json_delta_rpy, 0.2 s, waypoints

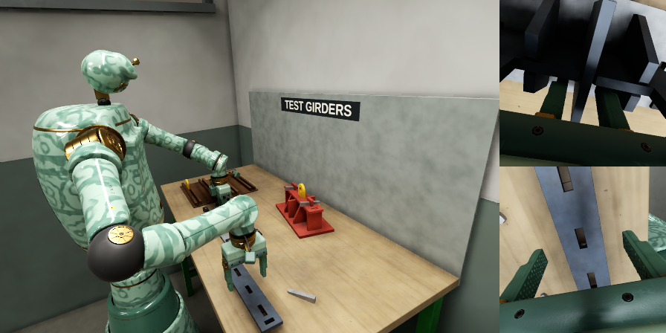R 364 -385 916, 0 1 -100, -99 -15 0, 90. L 384 25 923, 0 0 -100, 16 -99 0, 32. Base. Camera 238 -953 1440, 26 91 -32, 95 -30 -8

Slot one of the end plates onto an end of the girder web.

{"right": {"position": {"x": 0.2, "y": 0.1, "z": 0.1}}, "left": {"position": {"x": 0.3, "y": -0.1, "z": 1.7}, "rotation": {"roll": 0.0, "pitch": -0.1, "yaw": 0.0}}, "base": {"forward": -0.1, "left": 0.1, "turn_left": 0.0}}
